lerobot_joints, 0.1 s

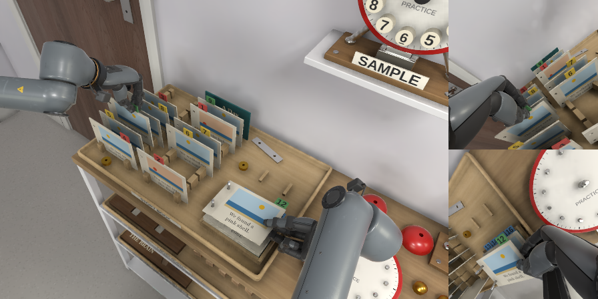R joints 35 37 -21 73 83 -93 89, 591 -185 80, -28 92 -26, 16 -22 -96, 0, tips 16 38 123, 24 55 125, 6 53 125, -14 42 56. L joints 28 67 -42 122 28 -69 67, 581 241 159, 9 2 -100, -99 -11 -9, 0, tips 16 -40 123, 24 -52 125, 6 -53 124, -14 -42 57. Torso joints 637. Base. Camera 252 -339 727, 50 43 -75, 67 -74 2
{"right_j1.pos": 34.6, "right_j2.pos": 37.4, "right_j3.pos": -20.8, "right_j4.pos": 73.3, "right_j5.pos": 83.3, "right_j6.pos": -92.9, "right_j7.pos": 88.9, "right_grip.pos": 0, "right_thumb_x.pos": 16.5, "right_thumb_y.pos": 37.7, "right_thumb_z.pos": 123.0, "right_index_x.pos": 24.2, "right_index_y.pos": 55.1, "right_index_z.pos": 124.6, "right_middle_x.pos": 5.6, "right_middle_y.pos": 52.8, "right_middle_z.pos": 124.8, "right_ring_x.pos": -13.5, "right_ring_y.pos": 42.4, "right_ring_z.pos": 56.4, "left_j1.pos": 27.9, "left_j2.pos": 67.2, "left_j3.pos": -42.0, "left_j4.pos": 122.2, "left_j5.pos": 28.3, "left_j6.pos": -69.3, "left_j7.pos": 67.4, "left_grip.pos": 0, "left_thumb_x.pos": 16.3, "left_thumb_y.pos": -39.8, "left_thumb_z.pos": 123.4, "left_index_x.pos": 23.9, "left_index_y.pos": -52.5, "left_index_z.pos": 125.1, "left_middle_x.pos": 5.6, "left_middle_y.pos": -52.6, "left_middle_z.pos": 124.5, "left_ring_x.pos": -13.5, "left_ring_y.pos": -42.3, "left_ring_z.pos": 56.5, "t1.pos": 637.3, "forward.pos": 0.0, "left.pos": 0.0, "turn_left.pos": 0.0}

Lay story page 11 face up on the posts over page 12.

{"right_j1.pos": 34.2, "right_j2.pos": 37.5, "right_j3.pos": -21.8, "right_j4.pos": 74.7, "right_j5.pos": 81.7, "right_j6.pos": -92.4, "right_j7.pos": 90.2, "right_grip.pos": 2, "right_thumb_x.pos": 16.5, "right_thumb_y.pos": 36.7, "right_thumb_z.pos": 123.0, "right_index_x.pos": 24.2, "right_index_y.pos": 56.6, "right_index_z.pos": 124.4, "right_middle_x.pos": 5.6, "right_middle_y.pos": 54.3, "right_middle_z.pos": 124.6, "right_ring_x.pos": -13.3, "right_ring_y.pos": 42.0, "right_ring_z.pos": 57.1, "left_j1.pos": 35.2, "left_j2.pos": 67.2, "left_j3.pos": -39.0, "left_j4.pos": 120.5, "left_j5.pos": 40.8, "left_j6.pos": -76.3, "left_j7.pos": 62.6, "left_grip.pos": 0, "left_thumb_x.pos": 21.4, "left_thumb_y.pos": -71.6, "left_thumb_z.pos": 108.0, "left_index_x.pos": 22.0, "left_index_y.pos": -34.3, "left_index_z.pos": 116.7, "left_middle_x.pos": 5.6, "left_middle_y.pos": -37.3, "left_middle_z.pos": 115.3, "left_ring_x.pos": -13.4, "left_ring_y.pos": -42.3, "left_ring_z.pos": 56.4, "t1.pos": 637.3, "forward.pos": 0.0, "left.pos": 0.0, "turn_left.pos": 0.0}
